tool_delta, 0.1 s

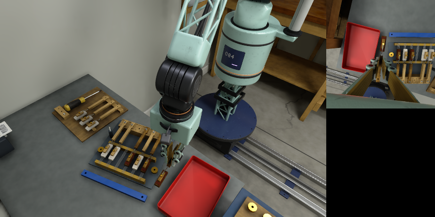R 35 660 409, -1 100 1, -87 -2 49, 10. Base. Camera 785, 1 72 70, 100 -1 0

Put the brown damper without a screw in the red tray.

R509440499502500503490 B500500500
